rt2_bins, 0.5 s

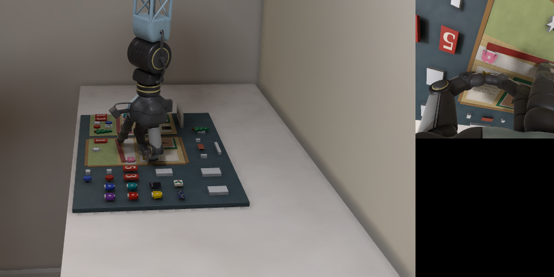R 560 122 871, -1 7 -100, -19 98 7, 0, tips 0 -11 155, 30 117 164, 0 8 158, -30 122 160. Camera 249 -1532 1542, 26 90 -34, 96 -27 3

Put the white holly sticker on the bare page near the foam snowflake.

0 135 99 154 128 127 114 213 128 118 129 128 130 127 128 142 128 128 130 126
